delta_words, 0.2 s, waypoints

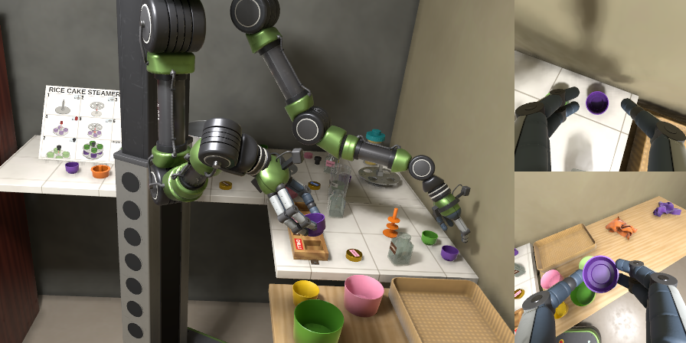R 142 463 818, 70 65 -29, -38 0 -92, 41, tips 0 -29 145, 12 29 147, -12 29 146. L 654 706 1234, 51 84 19, 32 2 -95, 59, tips 0 39 145, 12 -38 147, -12 -37 146. Base. Camera 1708, 3 41 91, 100 -8 0

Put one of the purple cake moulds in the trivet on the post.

R right 0 tipaway 0 close 15t500510498i500492499m500493499 L right 1 down 12 away 2 tipaway 0 open 1t500500500i500500500m500500500 B500500500
